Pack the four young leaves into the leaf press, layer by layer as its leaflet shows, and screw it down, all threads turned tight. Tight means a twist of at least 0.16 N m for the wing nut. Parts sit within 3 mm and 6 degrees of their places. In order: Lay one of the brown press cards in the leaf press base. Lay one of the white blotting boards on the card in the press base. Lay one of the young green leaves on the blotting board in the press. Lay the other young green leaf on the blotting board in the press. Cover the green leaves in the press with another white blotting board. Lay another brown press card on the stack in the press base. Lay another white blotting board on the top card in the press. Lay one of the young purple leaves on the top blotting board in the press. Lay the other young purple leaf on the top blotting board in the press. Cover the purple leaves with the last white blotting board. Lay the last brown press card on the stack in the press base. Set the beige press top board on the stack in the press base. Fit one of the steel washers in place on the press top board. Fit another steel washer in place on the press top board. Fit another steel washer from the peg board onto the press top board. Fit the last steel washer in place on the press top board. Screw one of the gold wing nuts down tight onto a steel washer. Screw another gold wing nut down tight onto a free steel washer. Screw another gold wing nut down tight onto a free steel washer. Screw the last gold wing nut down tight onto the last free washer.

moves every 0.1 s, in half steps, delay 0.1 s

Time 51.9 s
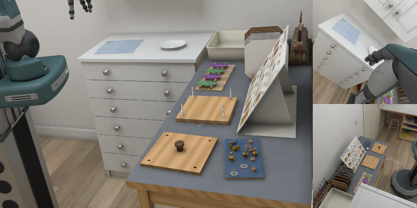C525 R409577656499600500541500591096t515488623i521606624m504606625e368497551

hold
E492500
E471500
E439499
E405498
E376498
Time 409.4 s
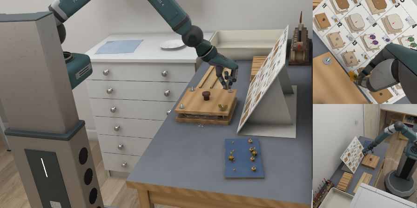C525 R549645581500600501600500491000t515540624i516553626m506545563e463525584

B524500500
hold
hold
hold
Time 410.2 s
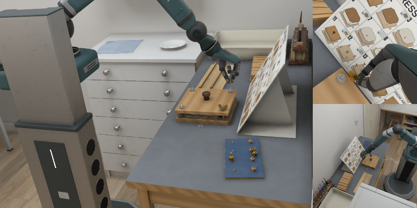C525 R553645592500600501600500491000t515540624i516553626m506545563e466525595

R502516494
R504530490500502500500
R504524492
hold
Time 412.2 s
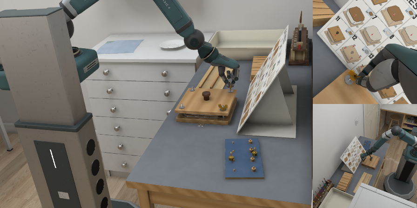C525 R553651595506600503599494489000t516540624i516553625m506545563e469529596

R498514500
R500516502
hold
R500500500
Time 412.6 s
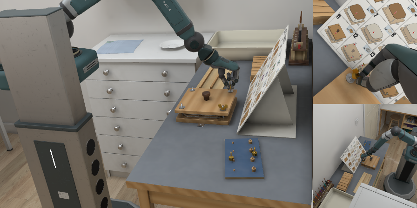C525 R553653594506600503599494489000t515541624i516553625m506545563e470531595

R498500502
hold
R500502502
hold
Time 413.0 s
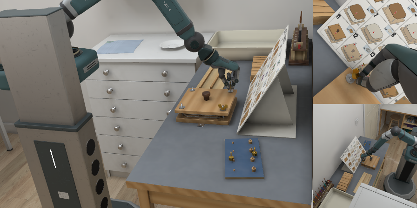C525 R553653594506600503599494489000t515541624i516553625m506545563e470530595

hold
hold
R498496504
R498488502
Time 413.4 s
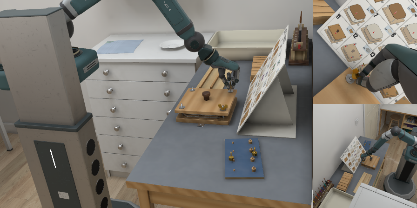C525 R554653594506600503599494489000t515541624i516553625m506545563e470531596

R498486496500502500500
R500486488
R497494480500504502500
R497498478500504502500t502512496
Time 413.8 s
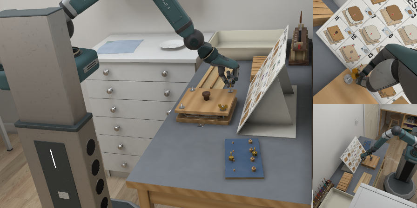C525 R553650594506600504599494488000t516540624i516553625m506545563e469529595

R498500484
R498498494500502500500
R500500498
hold
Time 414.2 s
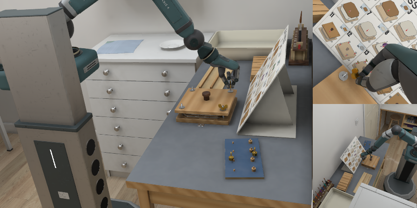C525 R553650591506600504599495486000t516540624i516553625m506545563e469528594

R500500500498498500500
R500500506492490500500
R502500510486480498500
R502500512482476499500
